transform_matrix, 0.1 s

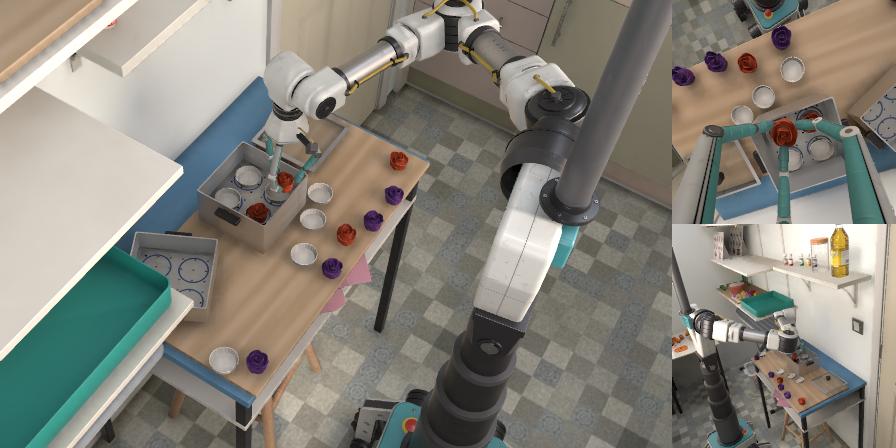R 511 -204 154, 0 0 -100, 87 49 0, 38, tips 0 -25 199, 22 13 200, -22 13 199. Base. Camera 53 949 1640, 17 -58 -79, -92 -38 8
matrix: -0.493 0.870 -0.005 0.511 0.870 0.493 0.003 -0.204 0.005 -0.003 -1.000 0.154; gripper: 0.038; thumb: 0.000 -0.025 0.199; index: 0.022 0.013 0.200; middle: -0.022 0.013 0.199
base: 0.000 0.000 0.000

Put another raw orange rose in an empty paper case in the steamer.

matrix: -0.583 0.812 0.003 0.534 0.812 0.583 0.000 -0.230 -0.002 0.002 -1.000 0.146; gripper: 0.023; thumb: 0.000 -0.022 0.199; index: 0.018 0.011 0.199; middle: -0.018 0.010 0.198
